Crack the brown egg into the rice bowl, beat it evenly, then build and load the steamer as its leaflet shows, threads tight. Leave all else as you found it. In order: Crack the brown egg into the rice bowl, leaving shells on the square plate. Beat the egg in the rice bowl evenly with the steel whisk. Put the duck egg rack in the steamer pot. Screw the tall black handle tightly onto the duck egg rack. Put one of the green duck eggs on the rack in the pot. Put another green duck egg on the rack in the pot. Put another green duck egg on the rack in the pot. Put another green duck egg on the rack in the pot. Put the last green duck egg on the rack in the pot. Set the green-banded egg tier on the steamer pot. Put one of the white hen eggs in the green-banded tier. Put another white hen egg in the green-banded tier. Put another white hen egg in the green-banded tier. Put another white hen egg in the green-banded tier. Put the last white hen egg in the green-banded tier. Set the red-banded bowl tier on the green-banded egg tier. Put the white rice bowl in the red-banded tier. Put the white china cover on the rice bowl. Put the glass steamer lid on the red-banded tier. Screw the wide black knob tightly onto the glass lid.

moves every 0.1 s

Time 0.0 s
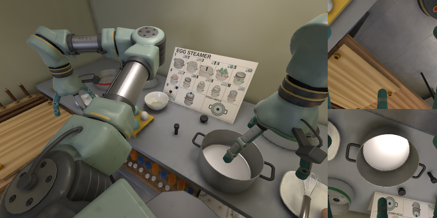C540 R557568299500600500429500570142t500418647i571541647m429541647e607522251 L422586357500600500571500429142t500582647i571459647m429459647e491528354 E544540

R500499498 L500498498
R500496498 L500496498
R500489498e499491501 L500489498e502491500
R500480498e499482501 L500480499e502482500
R500472498e499474501 L500471499e502474500
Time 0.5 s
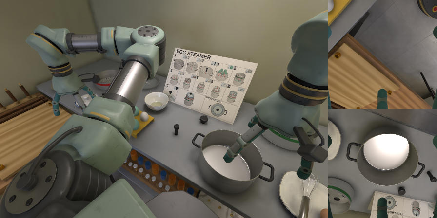C540 R557568299500600500429500570142t500418647i571541647m429541647e607521251 L422586356500600499571500430142t500582647i571459647m429459647e491528354 E544540

R500470498e499473501 L500470498e502473500
R500473498e500475501 L500473498e502475500
R500480499e500481501 L500480498e502481500
hold
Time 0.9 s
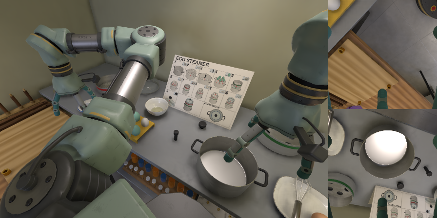C540 R557568299500600500429500570142t500418647i571541647m429541647e607521251 L422586357500600500571500429142t500582647i571459647m429459647e491528354 E544540

hold
hold
hold
hold
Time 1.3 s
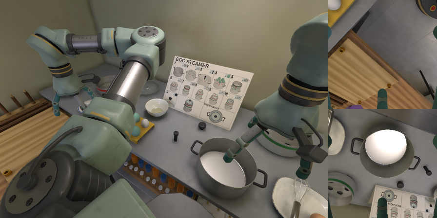C540 R557568299500600500429500570142t500418647i571541647m429541647e607522251 L422586356500600499571500430142t500582647i571459647m429459647e491528354 E544540

hold
E495501
L500498499 E474503
E442506
E407509
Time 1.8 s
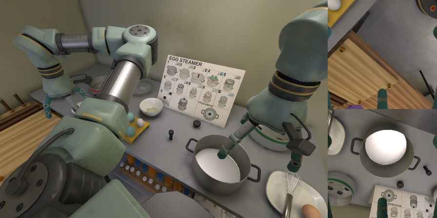C540 R554568301500600500426500567142t500418647i571541647m429541647e606521256 L416586353500600500574500433142t500582647i571459647m429459647e486528354 E542540

E383511
E376512
E389511
E421508
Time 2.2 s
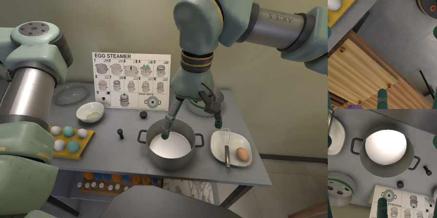C543 R513567318500600500403500523142t500418647i571541647m429541647e580520304 L367585297500600500597500477142t500582647i571459647m429459647e427527331 E513543

hold
hold
hold
hold
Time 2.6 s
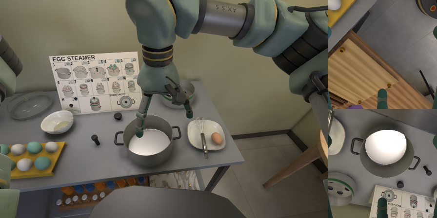C544 R499566319500600500400500508142t500418647i571541647m429541647e568520315 L358585276500600500600500492142t500582647i571459647m429459647e413527319 E504544

hold
hold
R504500499500498500500t500501500i499500500m501500500
R516508504500491500500t500509500i492496500m508496500
R531518509500481500500t500512500i490494500m510494500
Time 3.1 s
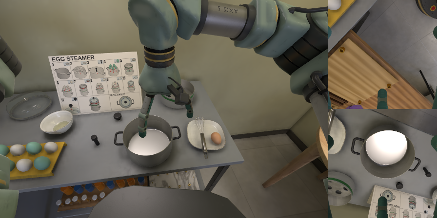C544 R501568320500600500400500502137t500423647i566539647m434538647e569520315 L358585276500600500600500492142t500582647i571459647m429459647e413527319 E504544

R545527515500473500500t500511500i491494500m509494500
R553531518500468501500t500508499i491495499m509495499
R556534519500466500500t500506500i491495500m509495500
R556534519500465500500t500505500i491495500m509495500
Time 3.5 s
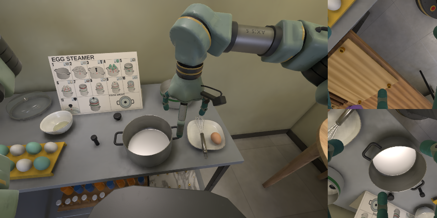C544 R516578326500600499405499470114t500434647i556532647m444532647e585526313 L358584276500600500600500492142t500582647i571459647m429459647e412527318 E504544

R555534519501465500500t500506500i490494500m510494500
R555534519501465500500t500507500i490494500m510494500
R555534519501465500500t500508500i490494500m510494500
R556534519500464500500t500508500i490494500m510494500
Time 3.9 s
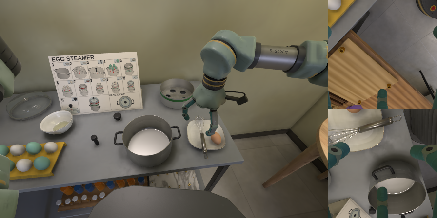C544 R538592334500600500429500429088t500443647i543525647m457525647e601532307 L358585276500600500600500492142t500582647i571459647m429459647e412527318 E504544

R556534519500464500500t500508500i490494500m510494500
R555533519500465500500t500508500i490494500m510494500
R550529517501469500500t500508500i489494500m511494500
R542525514501474499500t500511500i489494500m511494500
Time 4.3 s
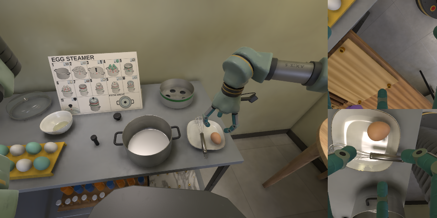C544 R556603340499600499463499407064t500453647i531518647m469518647e612537300 L358584276500600500600500492142t500582647i571459647m429459647e412527318 E504544

R527515508501483499500t500512500i489494500m511494500
R513507504t500512500i489494500m511494500
Rt500512500i490494500m510494500
Rt500512500i495497500m505497500
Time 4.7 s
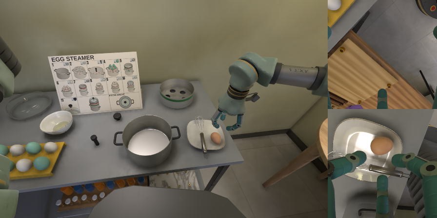C544 R561607342500600500474500404038t500466647i521512647m480512647e615538298 L358584276500600500600500492142t500582647i571459647m429459647e412527318 E504544

R500498499500500500500t500513500i496498500m504497500
R500498498t500505500i497498499m503498499
Rt500506497i489493495m511493495
R500501499t500504500i499499500m501500500
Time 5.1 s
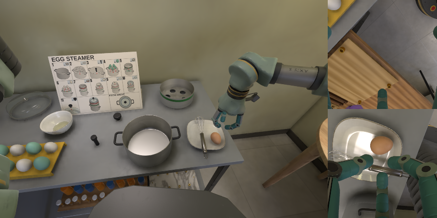C544 R561606342500600500474500403018t500478646i513507645m487507645e615538298 L358584276500600500600500492142t500582647i571459647m429459647e412527318 E504544

R499511500500499500500t500508497i493496496m507496496
R499523500500498500500t500513495i487493492m513493492
R499532500500497500500t500499501i502501501m498501501
R499534500500497500500t500496503i508505504m492505504
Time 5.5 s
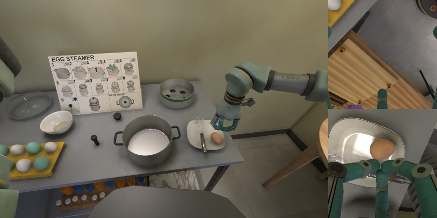C544 R560614343500600500476500403007t500485644i509504643m492504643e615542299 L358585276500600500600500492142t500582647i571459647m429459647e412527318 E504544

R499530500501497500500t500494504m490506505
R499524500
R500518499i502501501
R500514499
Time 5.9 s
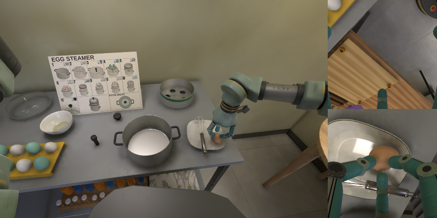C544 R560623343500600500478500402021t500481647i516509646m484509646e614548300 L358584276500600500600500492142t500582647i571459647m429459647e412527318 E504544

R500508499
hold
hold
R501502498
R501504498
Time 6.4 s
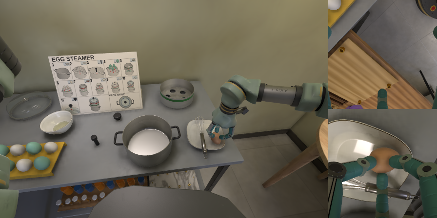C544 R560624343500600501478501402022t500482646i517510647m484509646e614549301 L358585276500600500600500492142t500582647i571459647m429459647e412527319 E504544

R501507498t500499500
R501509498
R501511498i499499499
R501512498t500498501m501500500
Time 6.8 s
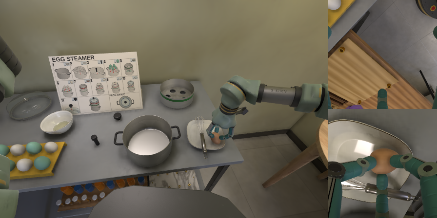C544 R560625344500600501478501402024t500482646i518510647m482510647e614550301 L358585276500600500600500492142t500582647i571459647m429459647e412527319 E504544

Ri497498499
R502512497t500504499i491495497m508496497
R502512497m509495496
R502513497
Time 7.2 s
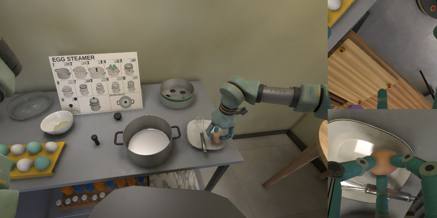C544 R560625344500600501478501402026t500481646i520511647m481510647e614550301 L358585276500600500600500492142t500582647i571459647m429459647e413527319 E504544

hold
hold
hold
hold
R502514497
hold
R502515497
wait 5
R502516497
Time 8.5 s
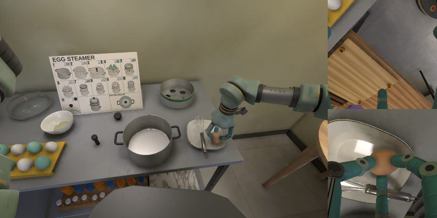C544 R560626345500600501478501402026t500481646i520511647m481510647e614550302 L358585277500600500600500492142t500582647i571459647m429459647e413527320 E504544

hold
R502517497
Rt500520490i472484483m527486484
Rt500521490i471484483m528486484
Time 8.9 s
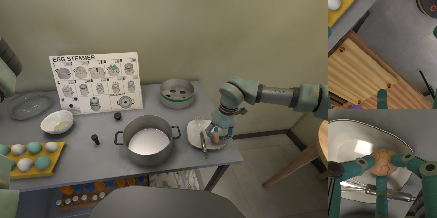C544 R560626345500600501478501402028t500479646i520511647m480510646e614550302 L358585277500600500600500492142t500582647i571459647m429459647e413527320 E504544

R502517497t500521489m528485483
hold
hold
R501505499t500517492i475485486m525487486
R501508498t500503497i490494494m510496494
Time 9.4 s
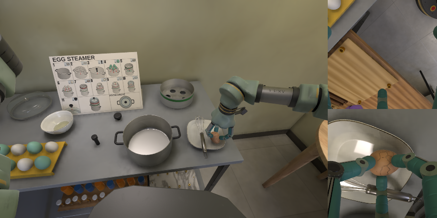C544 R560626345501600501478501402027t500480645i520512647m480510647e613550302 L358585277500600500600500492142t500582647i571459647m429459647e413527320 E504544

R501506498t500486501i508504499m492506499
R501503497t500480501i514508500m485509500
R501496498t500479502i516509501m482511501
R500487499501499500500t500489501i511507501m485510501
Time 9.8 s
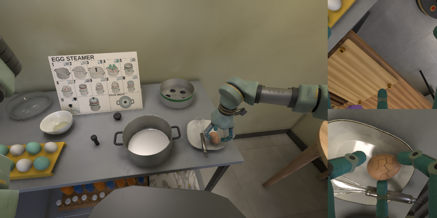C544 R560626344501600500478500402056t500463646i531518646m469517646e613550301 L358584276500600499600500492142t500582647i571459647m429459647e412527318 E504544

R500480500501493500500t500497500i504502500m494504500
R499479499501486500500t500501500m500500501
R500482499502480500500m503498500
R499485499505477500500
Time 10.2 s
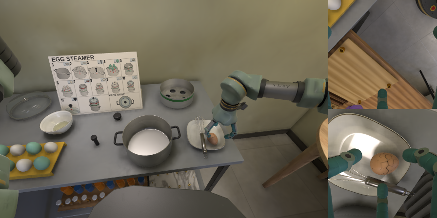C544 R559621344500600501488501401066t500459646i535520647m463521647e613546301 L358584276500600500600500492142t500582647i571459647m429459647e412527318 E504544

R500491499510477499500
R500494498515478498500
R500497497518481498500
R500497497519483499500
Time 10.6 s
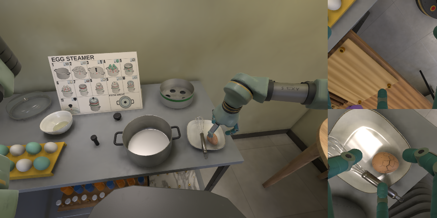C544 R559618344501599514515513402064t500460647i535520647m465520646e617544297 L358584276500600500600500492142t500582647i571459647m429459647e412527318 E504544

R499498498513488500500
R500499498507494500500
hold
hold
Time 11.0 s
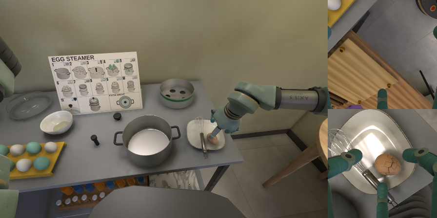C544 R559617344498596528528528408064t500460647i535520647m465520646e620545295 L358584276500600500600500492142t500582647i571459647m429459647e412527319 E504544

hold
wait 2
R501498498
R502498498
hold
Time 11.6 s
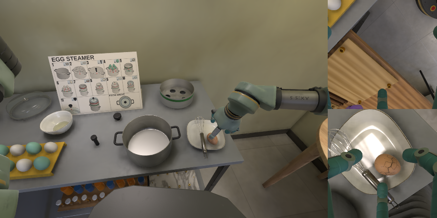C544 R559617344498596528528528408064t500460647i535520647m465520646e620545295 L358584276500600500600500492142t500582647i571459647m429459647e412527319 E504544

hold
hold
R501501499498497505500t500503500i497499500m503498500
R501502500496493511500t500507499i492495499m508495499
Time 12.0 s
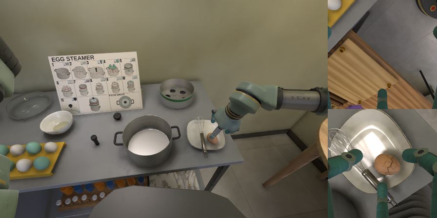C544 R559618344496596527529527408062t500461647i534520647m467519646e621545294 L358585276500600500600500492142t500582647i571459647m429459647e412527318 E504544

R502503501494491515500t500503500i497499500m502499500
R502502502494490517500t500508499i490494498m509495498
R501503502494490517500t500498501i502501501m498501501
R500504502495490516500
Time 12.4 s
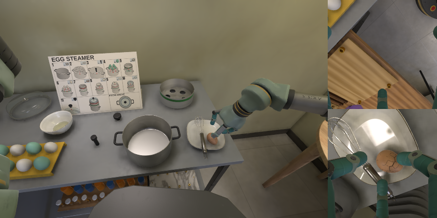C544 R558619345474595518535527410050t500466646i528516646m472516646e626550289 L358584276500600500600500492142t500582647i571459647m429459647e412527319 E504544

R498508502496492512500i505503501
R496511502498495508500
R495514502
R494515501
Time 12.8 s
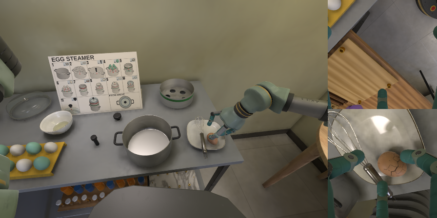C544 R557623346464592513538527411057t500463647i532518647m469518647e626554288 L358584276500600500600500492142t500582647i571459647m429459647e412527318 E504544

R494514501
R494513500500500500500
R496509500
hold
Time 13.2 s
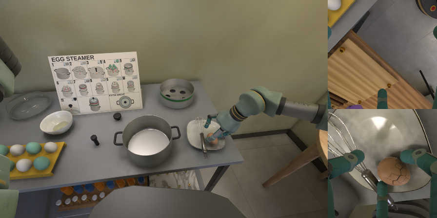C544 R555628346464592513538527411057t500463647i532518647m468518647e625557289 L358584276500600500600500492142t500582647i571459647m429459647e412527318 E504544

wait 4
R500498499
R500498500
hold
hold
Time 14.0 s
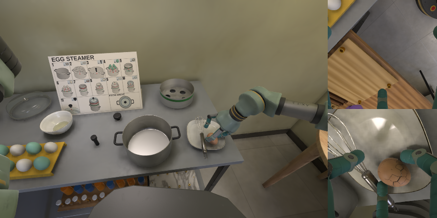C544 R555628347464592513538527411057t500463647i532518647m468518647e625558289 L358584276500600500600500492142t500582647i571459647m429459647e412527318 E504544

hold
Rt500505500i496498500m504498500
Rt500511500i490495500m505497500
Rt500506500i491495500
Rt500506500i495497500m505497500
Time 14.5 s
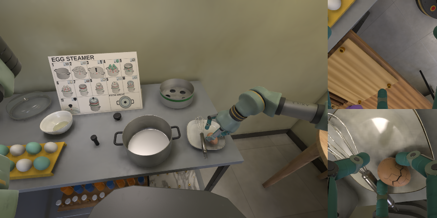C544 R555628347464592513538527411045t500471647i526515647m472516647e625558290 L358584276500600500600500492142t500582647i571459647m429459647e412527319 E504544

Rt500502499i498499499m503499499
Rt500507498i493496497m509496497
Rt500510497i487493495m514493495
Rt500511496i484492494m516492494
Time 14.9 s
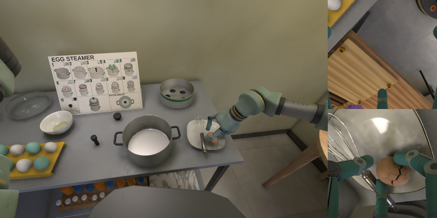C544 R555628347464592513538527411036t500479645i525511646m474512646e625558290 L358584276500600500600500492142t500582647i571459647m429459647e412527318 E504544

hold
Rt500493502i497503500m504502500
Rt500490504i498504501m505502501
Ri497504501
